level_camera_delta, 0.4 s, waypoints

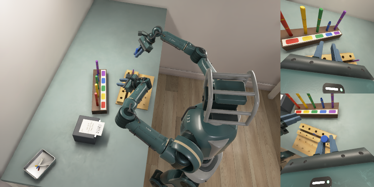R 46 1012 1094, -59 77 -24, -38 0 93, 15. L -51 1074 897, -74 51 45, 46 -12 88, 26. Base. Camera 1219, 6 80 60, 100 -7 0

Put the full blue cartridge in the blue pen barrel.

R500499500500500500485 L575548565490522509500 B500500500
